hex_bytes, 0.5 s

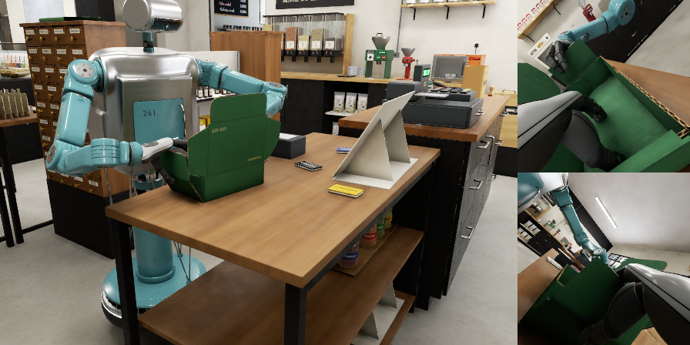R -218 330 1112, 57 73 38, 61 -68 41, 79, tips 15 -1 124, 21 93 126, 4 93 125. L -90 408 1238, -1 100 -1, 64 2 77, 70, tips 16 -2 124, 21 -86 126, 4 -87 125. Base. Camera 425, 0 30 95, 100 0 0

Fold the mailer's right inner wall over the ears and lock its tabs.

8369298B38018F771E2F07F37EE8018008008008008008008008008008008008006E47F48278088017E180E8007F0807800800800
